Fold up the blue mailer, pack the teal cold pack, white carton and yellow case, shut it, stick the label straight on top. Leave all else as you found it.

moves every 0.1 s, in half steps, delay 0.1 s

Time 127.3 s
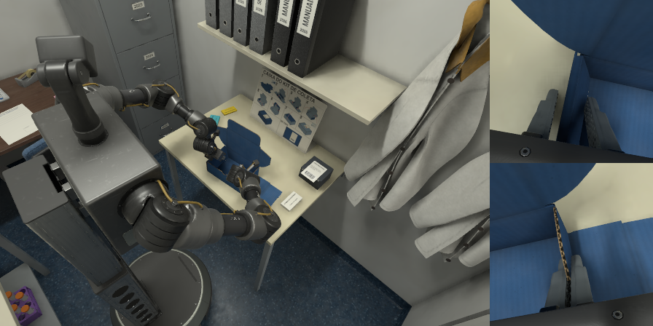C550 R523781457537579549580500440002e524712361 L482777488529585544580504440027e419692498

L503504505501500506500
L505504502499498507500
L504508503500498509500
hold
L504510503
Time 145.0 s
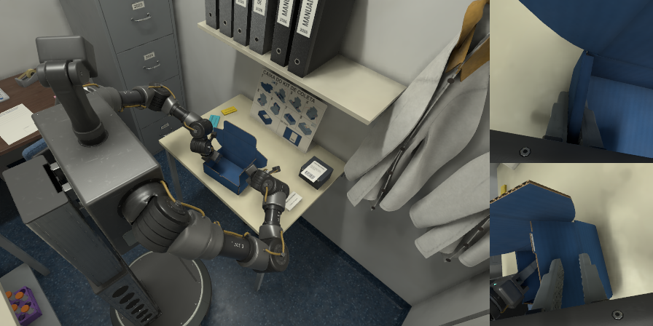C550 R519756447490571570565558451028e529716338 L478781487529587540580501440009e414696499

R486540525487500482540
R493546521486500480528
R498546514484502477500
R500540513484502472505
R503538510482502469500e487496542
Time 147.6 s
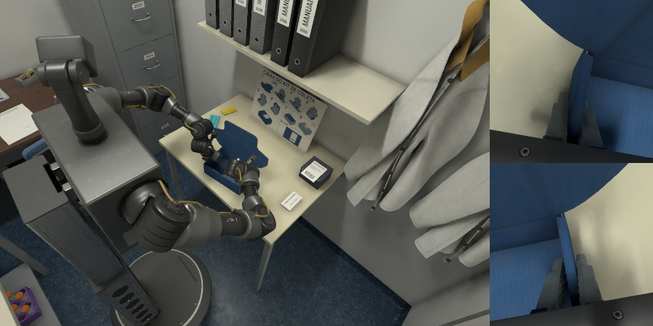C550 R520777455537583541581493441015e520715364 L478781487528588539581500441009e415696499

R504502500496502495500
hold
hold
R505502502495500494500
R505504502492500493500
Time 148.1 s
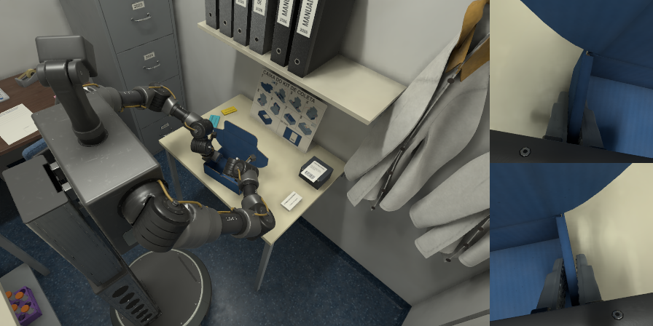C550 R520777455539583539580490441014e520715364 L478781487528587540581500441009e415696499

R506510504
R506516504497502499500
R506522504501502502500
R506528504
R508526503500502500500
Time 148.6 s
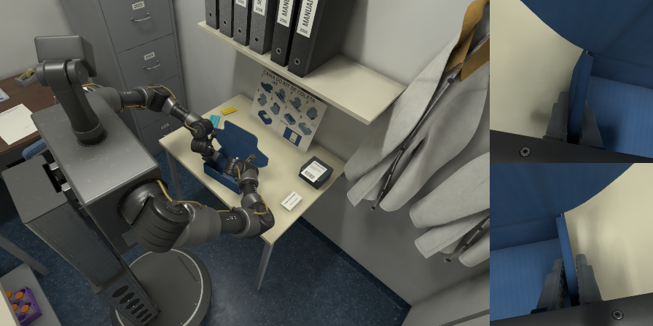C550 R521778455539583539581489442014e519714365 L478781487528588539581500442009e415696499

R505520502499502498507
R504514500
hold
hold
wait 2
R504518503498502501500
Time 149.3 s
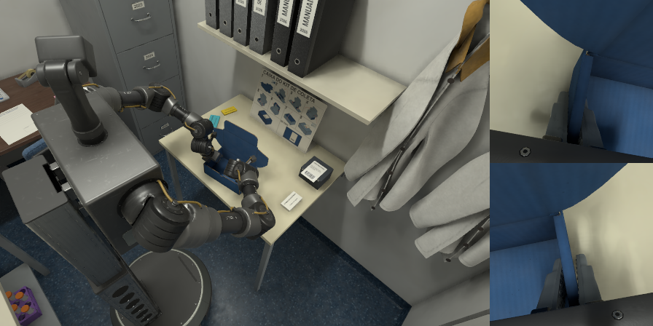C550 R521780456539583540581490442014e520714365 L478781487528588539581500442009e415696499

R504524505499500503500e502494508
R504530503501500502500
R504532503500502500500
R503534501
R503536501500502500500
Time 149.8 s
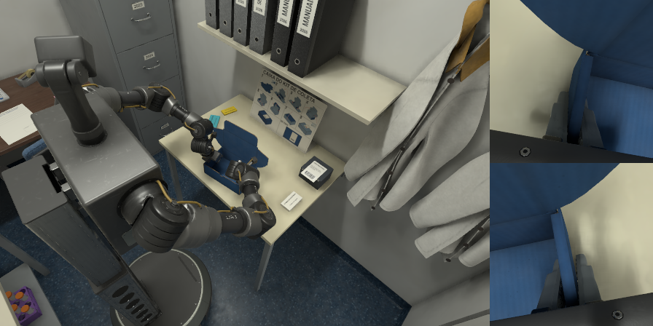C550 R521782456536584540581493442013e520713366 L478781487528588539581500442009e415696499

hold
hold
hold
hold
hold
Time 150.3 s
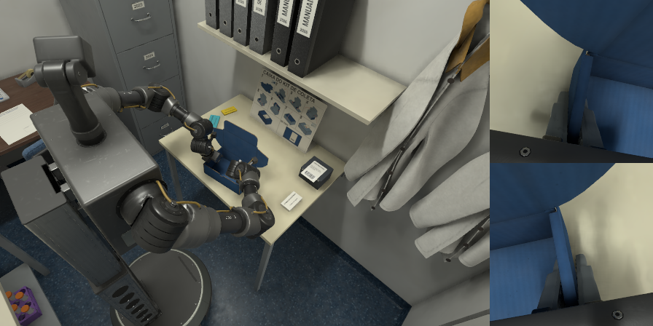C550 R521782456535585539581494442013e520714366 L478781487528588539581500442009e415696499

R498520496
R492510493505502496507
R490506494507504501500
R490502498512506507500
R491502500512504505500
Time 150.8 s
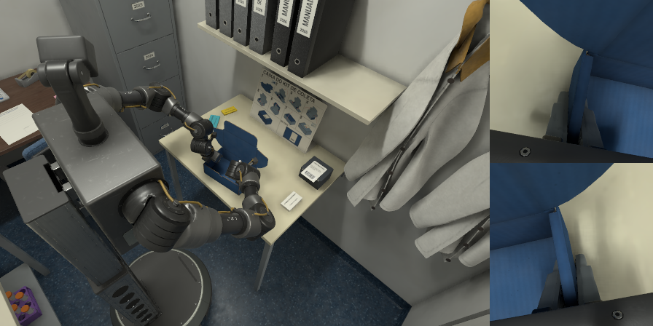C550 R520782455534585540580496440012e520715364 L478781486529587540581500441009e414696499

R496502500507502501507 L501508506
R498504487504502498500 L508510498507504496500
R502504472504508498507 L516510488505508497500
R507504454502512499500 L526510476505512496500
R513504445502514499500e513508454 L533510468505512496500
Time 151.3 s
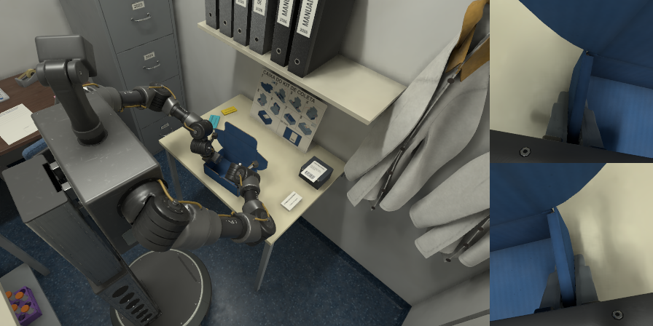C550 R520782451534585541577500436010e520716360 L480781485531587539577501436009e415696499

R516504441501516497500 L537510462506514495500
R514504442503516496500 L537510462506514495500
R511504450502514499500 L531510467505512496500
R507506461502512499500 L525510474505508496500
R506504477 L517510485505504496500
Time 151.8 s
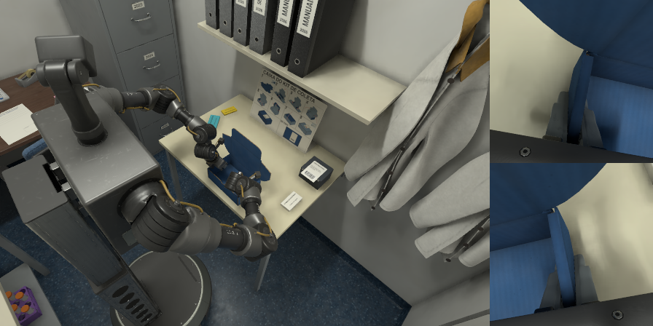C550 R523782437539585536568500426010e521720349 L488781476536587534568501427009e421695495

R503504492501504497531 L509510496505500496531
R502504499 L504508500
hold
hold
hold
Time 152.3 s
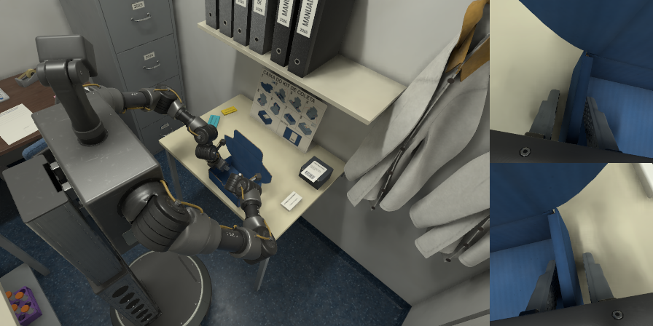C550 R524782435540585535566499425036e521721346 L489781475536587534567501426038e422695495

hold
R499502498 L502508499
R496494495 L498498496
R489480492 L493484490
R477454485 L483460484
R470432479 L472436478e506486504
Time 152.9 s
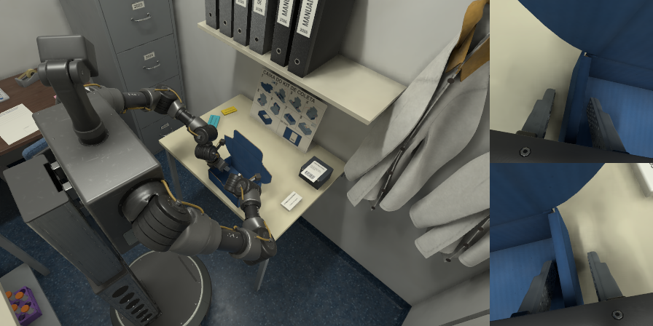C550 R523779434541584535566499425040e518724344 L488779474537586535567501426040e422695495

R469428477502500499500 L469430477e522468505
R476436478502500499500 L472436480e538450501
R480444477 L476444483502500499500e547438499
R486456476e364546513 L480454487e543438497
R488468479e410524508 L482466491e538442495
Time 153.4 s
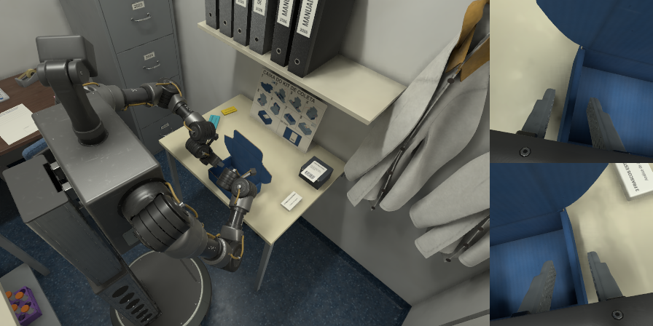C550 R516764429540584537567501426040e491739346 L481764469539585535567500426040e428686496

R494480487499502498500e459508502 L488480495e526462494
hold
hold
hold
hold
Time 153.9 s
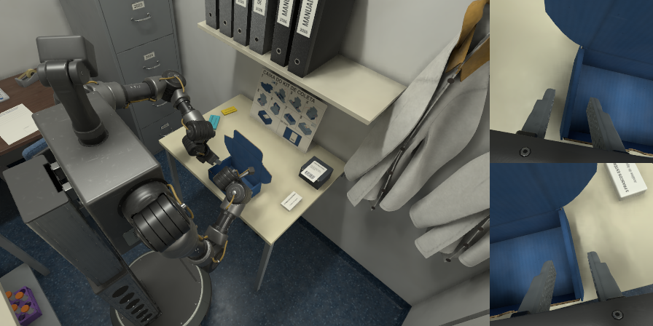C550 R515760427541584536566500425040e478742347 L479760467539585536567501426040e433679495

L500500500
hold
R499500498
R499500498
hold
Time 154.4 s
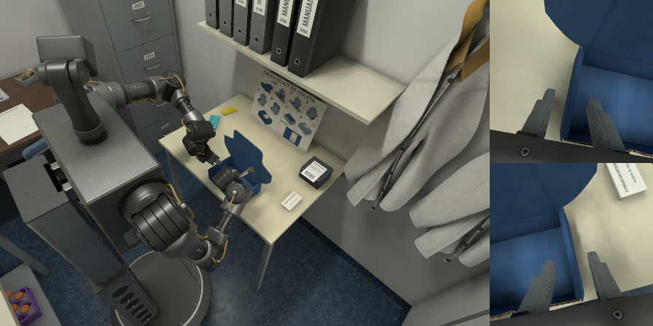C550 R515760427541584536566500425040e478742347 L479760467538585536567501426040e433679495

hold
R508492485498504501500 L484494508497496504540e498480510
R520482463497510504500 L465490519494492505540e491460522
R540478431496518506500 L436484538495488503540e484438530
R555480404495524507500 L412484557496482502540e471432541
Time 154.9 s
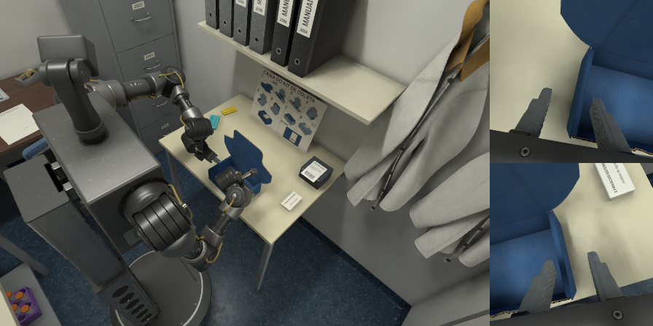C550 R518758422541585533563500422040e473743348 L475758470535587535570500429056e432675497

R566488385493528508500e449504496 L417484581497478504527e438450555
R572494378493528508500e474502488 L438488600495476504500e408470563
R570496383493528508500e494502483 L470494620495474504500
R563492398495526507500e506502486 L495498631496474502500
R545492424495520504500 L521500630496476502500
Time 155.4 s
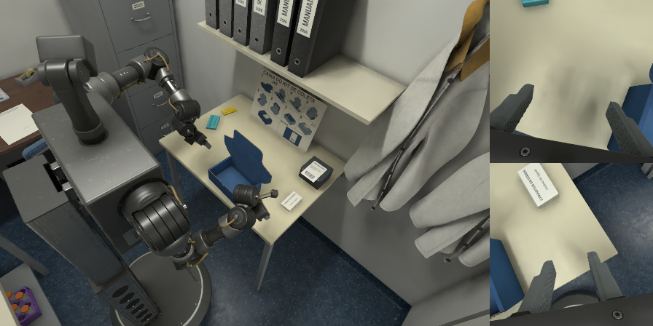C550 R535755391539590519542501409040e460743348 L460756498525589539584500446090e410663513

R531494449496512502500 L541498620496476502500
R516496474498506501500 L566498608496476502500
L583500595498476501500
L573506589498478501500
L545514587498480501500
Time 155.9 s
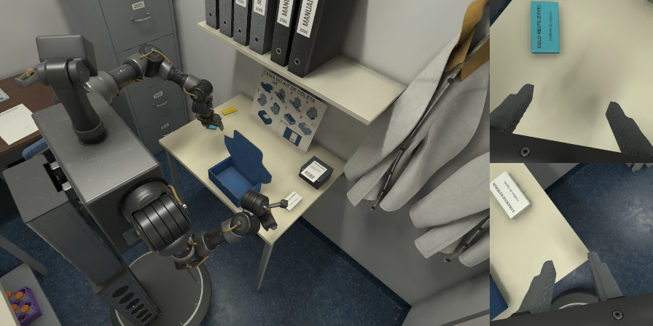C550 R539754385539591515536500407040e462743348 L474756523516590540593500463090e411662513

R500500500 L502524586498480501500
L468534585497480499500
L451540582497482499500e477520507
L450536576500484500500e480520505
L463528556500488500500e486516503
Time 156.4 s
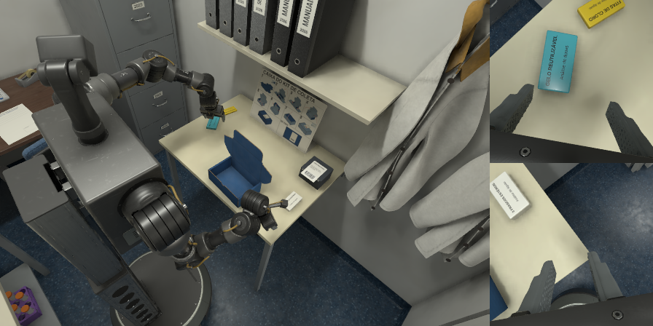C550 R539754385539591515536500407040e462744348 L470763544509591540598500479090e413667511

L477518536500492500500
L491506518
L495502504
hold
hold
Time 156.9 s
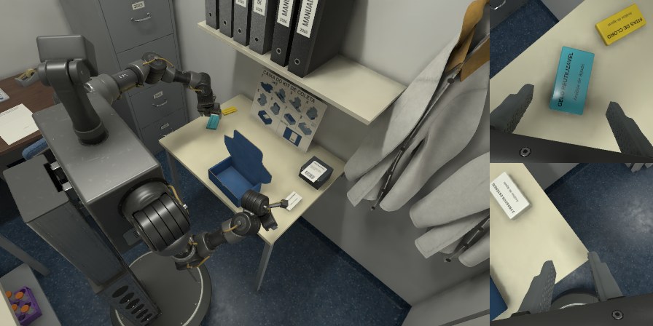C550 R539754385539591515536500407040e462744348 L466766551506591540599500484090e411669511

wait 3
L499496498
hold
L499498498
hold
hold
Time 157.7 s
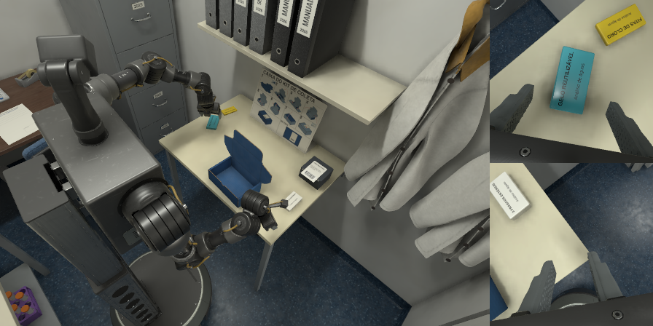C550 R539754385539591515536500407040e462744348 L466766551506591540599500484090e411669511

hold
L503512505
L506528513
L507548519
L508558525
L505560524
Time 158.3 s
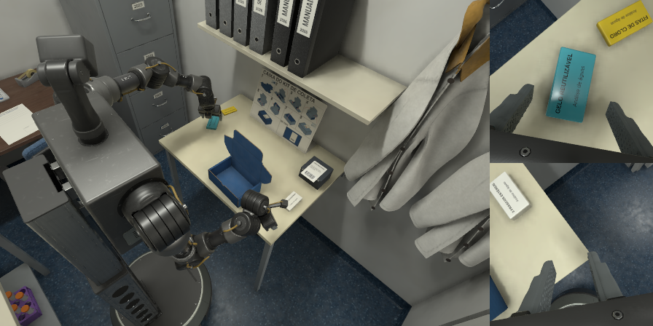C550 R539754385539591515536500407040e462744348 L467775554506591540599500484090e416676507

L504552522
L502538517
L503524510
hold
L501504502
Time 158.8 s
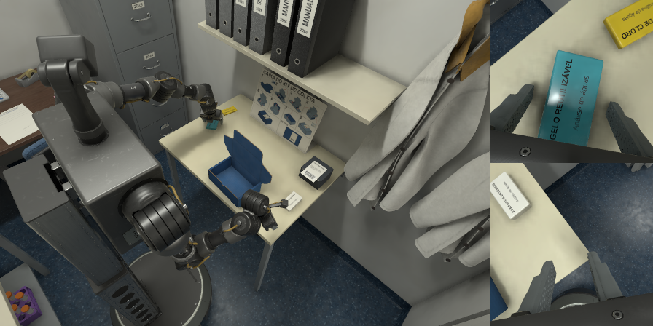C550 R539754385539591515536500407040e462744348 L468783558506591540599500484090e421684501

hold
hold
hold
L500498500500500500460
L500498500500500500460
L500500500500500500460
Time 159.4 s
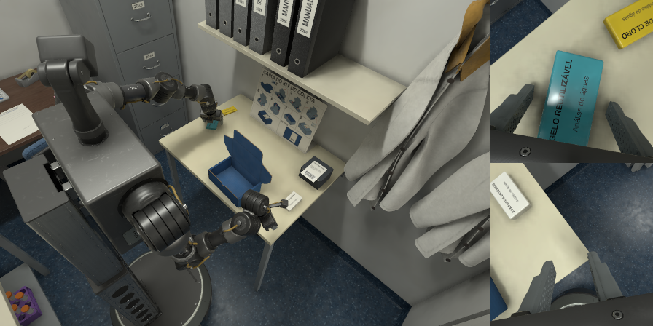C550 R539754385539591515536500407040e462744348 L468783558506591540599500484082e422685501

L499500498500500500460
L499500498500500500460
L500500500500500500490
L500492500500500500490
L500478500500500500490
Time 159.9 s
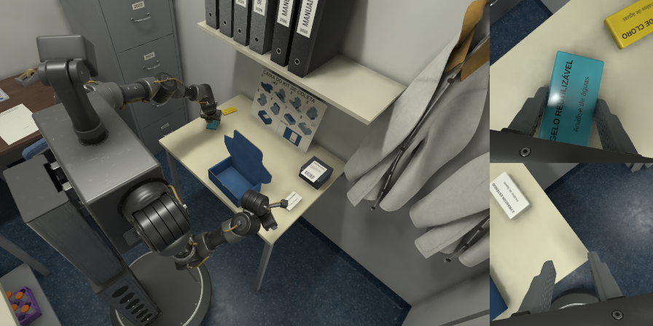C550 R539754385539591515536500407040e462744348 L468783558506591540599500484057e421685501

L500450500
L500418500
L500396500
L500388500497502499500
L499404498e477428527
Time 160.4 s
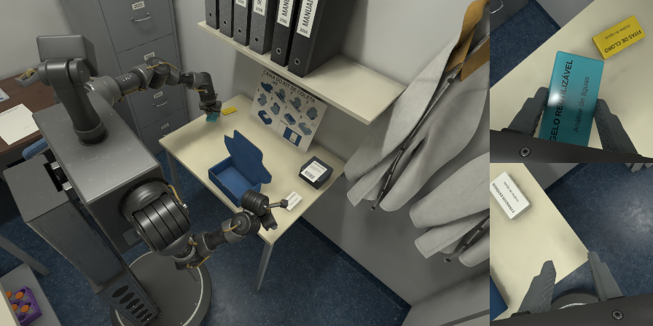C550 R539754385539591515536500407040e462744348 L468766558507591540599500484057e415673509

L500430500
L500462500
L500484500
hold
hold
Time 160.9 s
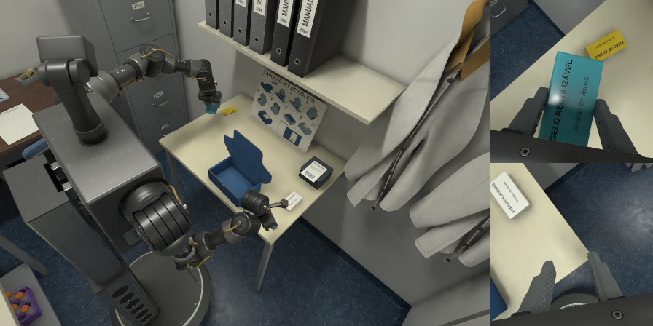C550 R539754385539591515536500407040e462744348 L468753558507592539599500483053e411662512

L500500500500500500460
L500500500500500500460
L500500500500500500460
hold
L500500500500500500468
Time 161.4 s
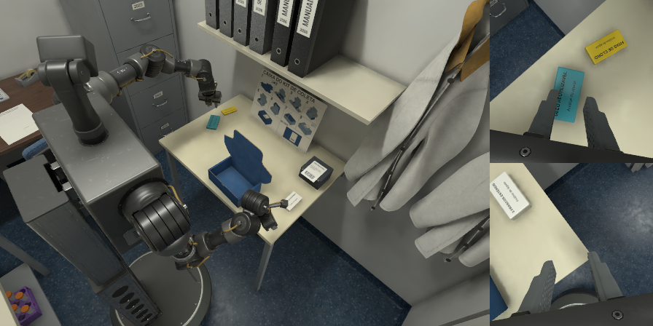C550 R539754385539591515536500407040e462744348 L468753558507592539599500483017e411662512

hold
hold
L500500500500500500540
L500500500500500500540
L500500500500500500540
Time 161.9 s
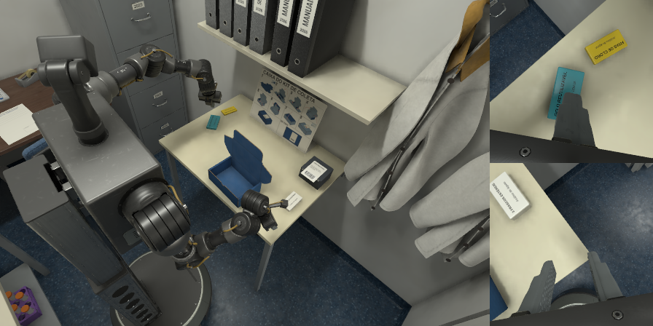C550 R539754385539591515536500407040e462744348 L468754558507592539599500483000e412662512

L500498500500500500540
L499498498500500500540
L500498500500500500540
L500500500500500500540
L500500500500500500534
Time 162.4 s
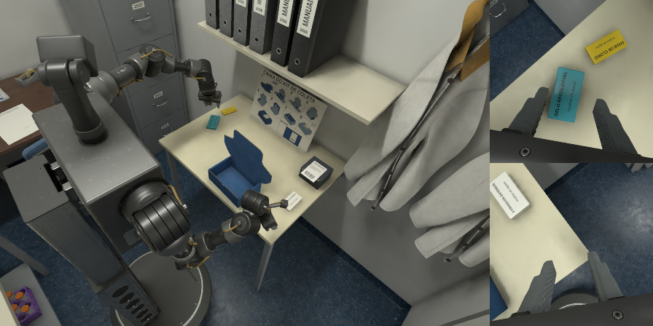C550 R539754385539591515536500407040e462744348 L468753558507592539599500483064e411662512

hold
hold
L501504497
L499518489
L497538479
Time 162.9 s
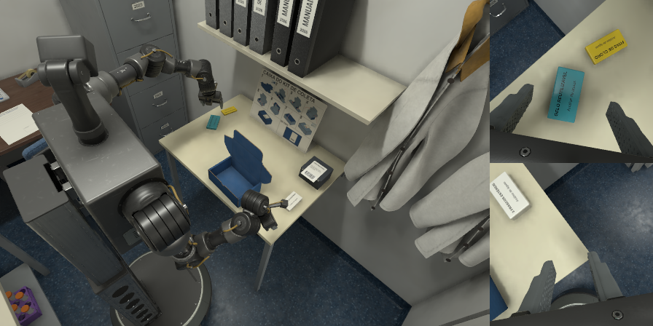C550 R539754385539591515536500407040e462744348 L468754558507592539599500483091e412662512

L496568473
L497588475502500499500
L500592491
L502582513
L504566522
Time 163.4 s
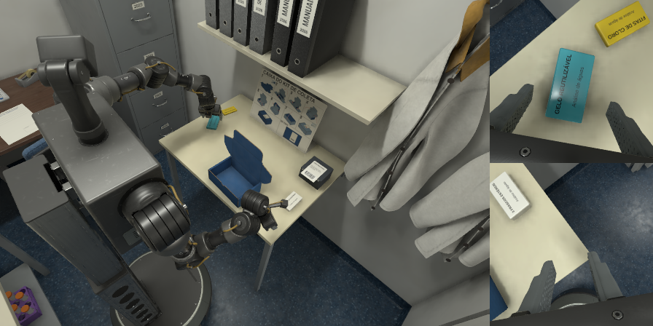C550 R539754385539591515536500407040e462744348 L467773554507591540599500483091e413673509

L504554522
L503534516
L501522511
hold
hold
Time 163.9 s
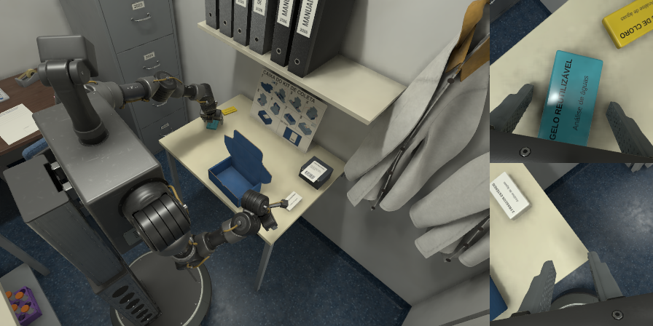C550 R539754385539591515536500407040e462744348 L468783558507591540599500483091e421684502

hold
L500500500500500500460
L500500500500500500460
L502500499501500502460
L500500500500500500460
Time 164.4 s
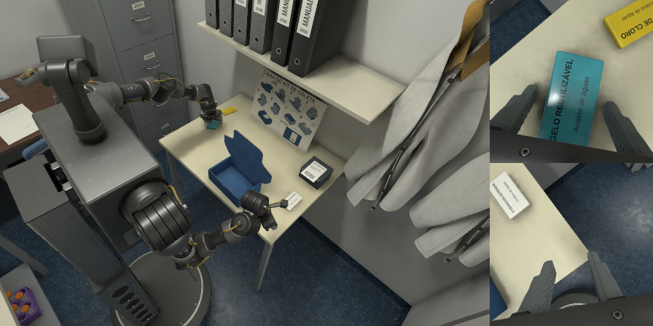C550 R539754385539591515536500407040e462744348 L468783558507591540599499483075e421685501

L500500500500500500460
L498500501500500500460
L502496499500500500490
L500484500500500500490
L500464500500500500490
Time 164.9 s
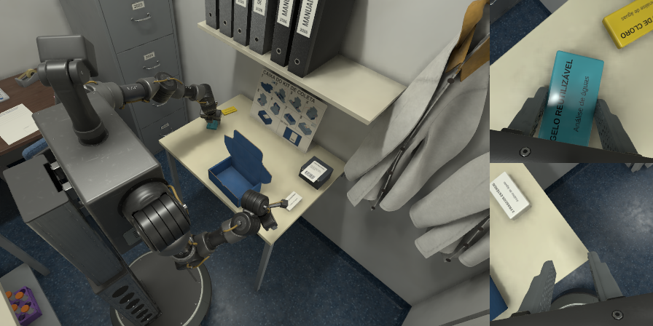C550 R539754385539591515536500407040e462744348 L468783558507591540599500483057e421685501

L500430500
L500402500
L500388500
L499394498e477420529
L500418500
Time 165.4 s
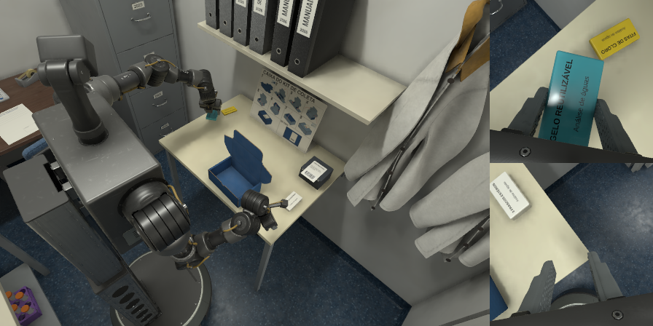C550 R539754385539591515536500407040e462744348 L468763558507591540599500483057e414671510

L500450500
L500478500
hold
hold
hold
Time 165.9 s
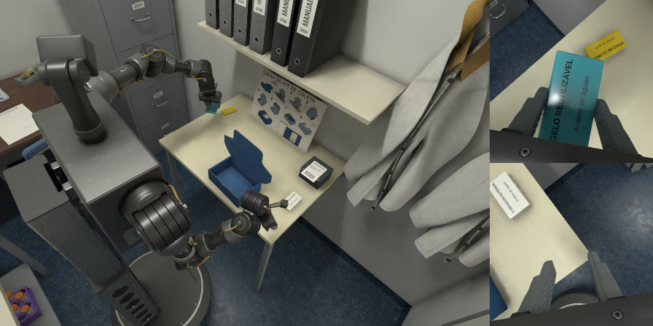C550 R539754385539591515536500407040e462743348 L468754559507591540599500483057e412662512

L500498496501502502500
L506498481501508502500
L516500461500518500500
L530500430500534500500
L538500401500548500500
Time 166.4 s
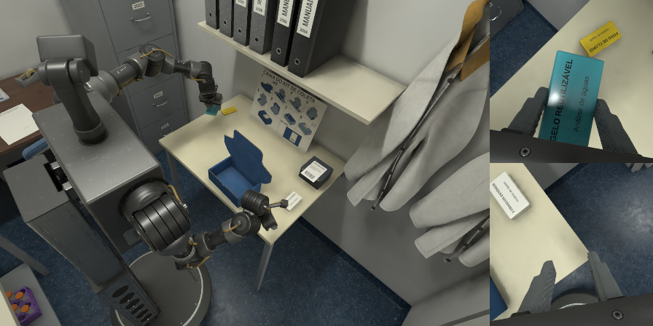C550 R540754385539591515536500407040e462743348 L470754553510591540597501474057e411661513

L541500384500558500500
L533502381499560498500
L500502386499562498500e462488514
L461502394500562500500e439486521
L430502398498562501500e418488524
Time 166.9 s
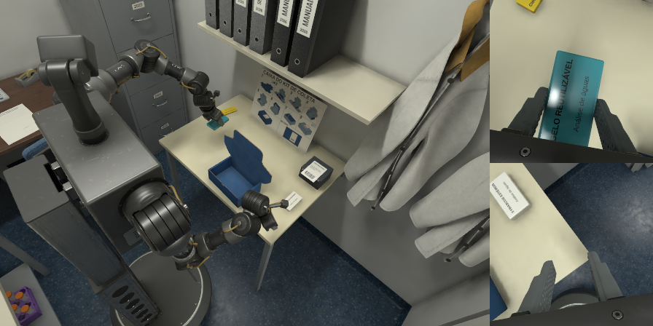C550 R540754385539591515536500407040e462743348 L476754525528591530572501430057e406659515

L418502400498562501500e410496522
L432502393497562499500e427496516
L454502380497564499500e458504505
L480502369498564501500
L500504369500564500500
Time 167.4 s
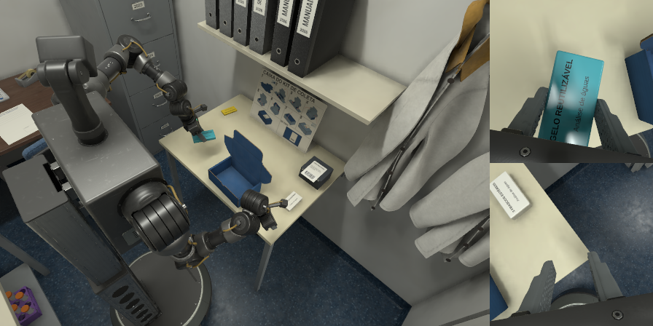C550 R539754385539591515536500407040e462744349 L460755494540591509520501402057e389658519

L527504378500562500500
L552502388500562500500
L580502400498562501500e603502469
L600502409498562501500e614500460
L608500416500562500500e615494453
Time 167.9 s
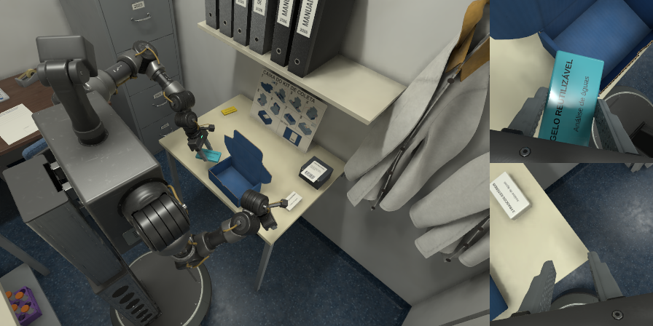C550 R539754385539591515536500407040e462744348 L472756468539591488471500404057e404660516

L607502414500562500500
L598510423499556498500
L583526433499548498500
L556556455499532498500
L531580476502518499500
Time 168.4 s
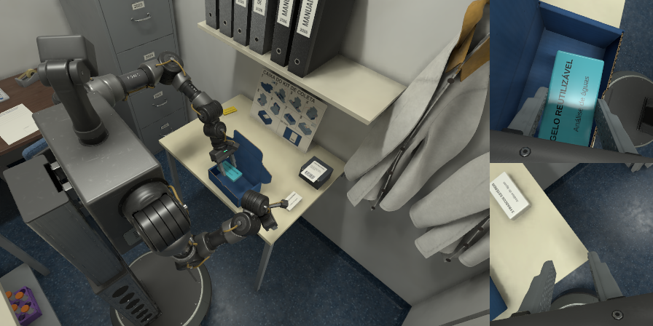C550 R540754385539591515536500407040e462744348 L496759449529591471429500429057e431662501

L510584493
L500574500
L496562502
L496552502500500500500
L500536500
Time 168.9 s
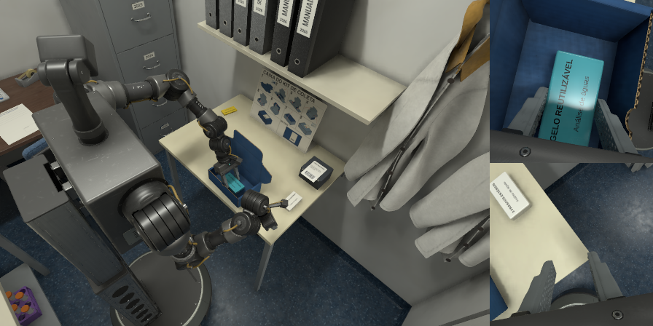C550 R539754385539591515536500407040e462744348 L498778447528591470426500433057e436676493

L500522500
L500510500
hold
hold
L500500500500500500512
hold
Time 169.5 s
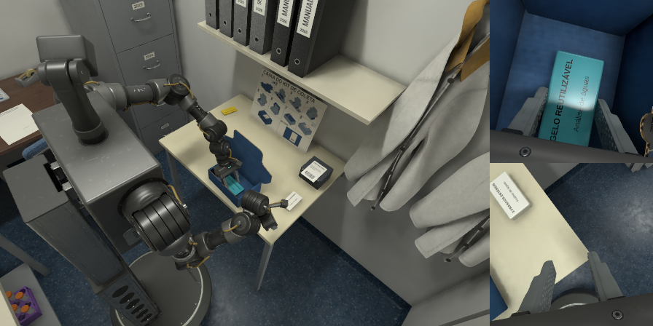C550 R539754385539591515536500407040e462744348 L499783447528591470426500433057e437680491

hold
hold
L498492501
L499482503500498500500
L500458504
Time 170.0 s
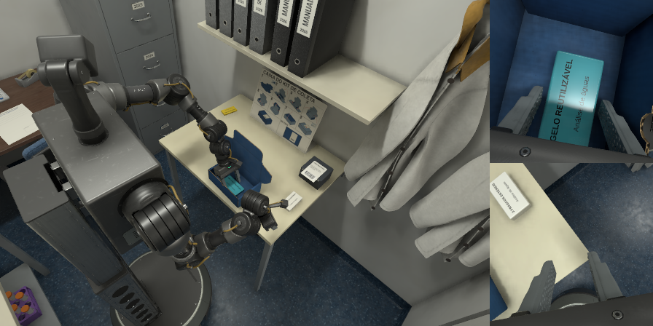C550 R539754385539591515536500407040e462744348 L499782447527591470426500433069e437679491

L500430500e501444520
L500410500
L500404500
L500418500
L499442498
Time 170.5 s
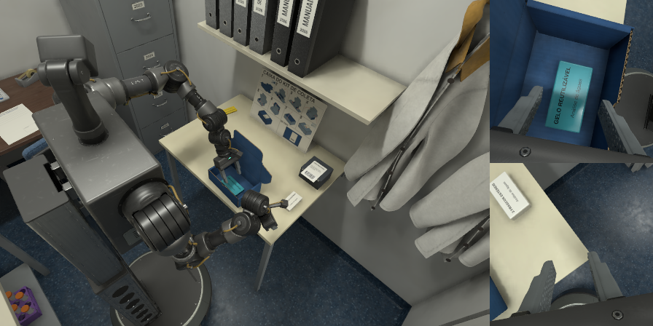C550 R539754385539591515536500407040e462744348 L499765448528591470426501432069e436666496

L499468498
hold
hold
hold
L500500500
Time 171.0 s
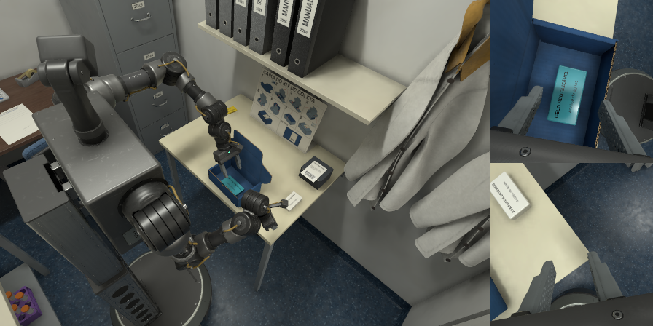C550 R539754385539591515536500407040e462744348 L499757447528591470426500433069e435660498

hold
Re505504488
Re508504480
hold
hold
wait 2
